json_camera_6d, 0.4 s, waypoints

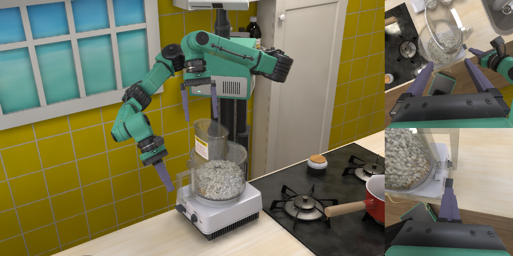R -71 192 1329, 45 89 2, -80 41 -43, 0. L 29 -39 1311, 12 99 4, -98 12 -17, 80. Camera 897, -3 -89 -45
{"right": {"position": [-0.071, 0.192, 1.329], "rotation": [0.390, -0.176, -0.904, -0.805, 0.412, -0.427], "gripper": 0.000}, "left": {"position": [0.029, -0.039, 1.311], "rotation": [0.173, 0.019, -0.985, -0.978, 0.123, -0.170], "gripper": 0.080}}

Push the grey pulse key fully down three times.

{"right": {"position": [-0.053, 0.219, 1.322], "rotation": [0.390, -0.176, -0.904, -0.805, 0.412, -0.427], "gripper": 0.000}, "left": {"position": [0.038, 0.014, 1.294], "rotation": [0.173, 0.020, -0.985, -0.978, 0.123, -0.170], "gripper": 0.080}}
